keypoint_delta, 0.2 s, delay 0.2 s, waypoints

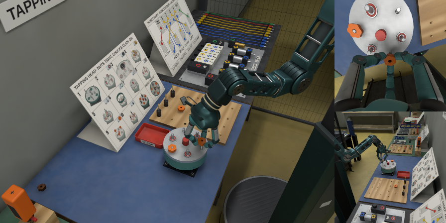R 112 727 645, 0 100 0, 97 0 23, 24, tips 0 -21 152, 17 10 152, -17 10 152. Base. Camera 846, 0 68 73, 100 1 0

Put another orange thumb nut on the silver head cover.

R501508500514500504486500497t500509496i489492494m510494495 B500500501
